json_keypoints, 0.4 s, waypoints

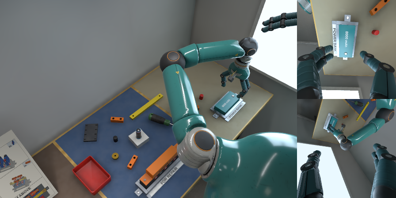R 371 -21 1291, 43 37 -82, 3 91 42, 126, tips 0 -75 146, 12 74 147, -12 74 147. L 493 35 919, 1 1 -100, 64 77 1, 67, tips 0 43 145, 12 -41 146, -12 -41 146. Base. Camera -329 355 1766, 66 4 -75, 7 -100 0
{"right": {"points": [319.9, -66.0, 1389.7, 369.1, -87.5, 1259.9, 373.3, 44.7, 1321.8], "thumb": [0.0, -74.9, 145.6], "index": [11.5, 73.6, 146.7], "middle": [-11.5, 73.6, 146.7]}, "left": {"points": [492.5, 34.1, 1038.8, 521.5, 68.7, 919.3, 465.3, 1.8, 918.3], "thumb": [0.0, 43.0, 144.9], "index": [11.5, -41.5, 146.2], "middle": [-11.5, -41.5, 146.3]}, "base": [0.0, 0.0, 0.000]}

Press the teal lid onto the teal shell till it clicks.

{"right": {"points": [319.9, -66.1, 1389.9, 369.1, -87.6, 1260.1, 373.4, 44.7, 1322.0]}, "left": {"points": [492.9, 33.6, 1080.1, 521.8, 68.6, 960.6, 465.2, 1.2, 959.6], "thumb": [0.0, 43.5, 144.9], "index": [11.5, -41.9, 146.2], "middle": [-11.5, -41.9, 146.3]}, "base": [0.2, -0.1, 0.000]}
